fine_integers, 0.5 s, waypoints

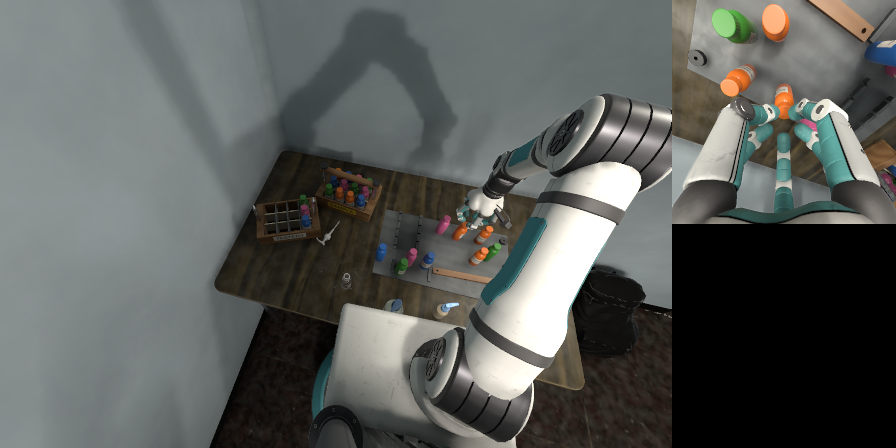R 584 -149 140, 0 1 -100, 45 89 0, 28, tips 0 -22 146, 21 -7 146, 13 18 147, -13 18 146, -21 -7 146. Base. Camera 9 200 923, 51 10 -86, 20 -98 0
58418,-14899,14027,-7328,-30513,-77,2812,0,-2205,14631,2084,-654,14620,1269,1802,14660,-1328,1764,14647,-2122,-721,14626,0,0,0

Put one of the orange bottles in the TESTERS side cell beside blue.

58413,-14791,10781,-7321,-30514,-73,2853,0,-2130,14572,2053,-656,14616,1231,1773,14617,-1303,1728,14602,-2070,-676,14668,2,-8,1
